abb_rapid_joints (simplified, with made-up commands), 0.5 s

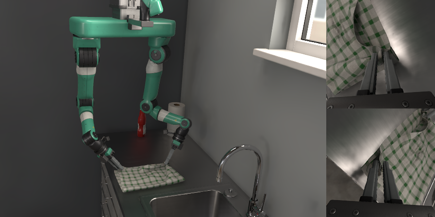R joints 11 -33 98 -137 70 -156, 93 -60 25, 14 62 -77, 75 44 49, 9. L joints 39 -16 97 -158 98 -165, 142 200 28, 2 -46 -89, -81 52 -28, 13. Torso joints 529. Base. Camera 1565 -688 927, -81 48 -33, 49 87 6
T_ROB_R: MoveAbsJ [11.1,-33.5,98.2,-137.2,69.6,-155.9], v10, fine, tool0;
T_ROB_R: g_MoveTo 9.1;
T_ROB_L: MoveAbsJ [38.9,-15.8,96.9,-158.4,97.7,-164.8], v10, fine, tool0;
T_ROB_L: g_MoveTo 12.6;
Set_torso [528.6];
Set_base [0.0,0.0,0.0];

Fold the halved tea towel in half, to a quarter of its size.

T_ROB_R: MoveAbsJ [11.1,-33.8,99.4,-137.4,70.2,-155.3], v10, fine, tool0;
T_ROB_R: g_MoveTo 20.1;
T_ROB_L: MoveAbsJ [38.9,-15.8,97.4,-158.4,98.2,-164.6], v10, fine, tool0;
T_ROB_L: g_MoveTo 19.6;
Set_base [0.0,-0.1,0.0];
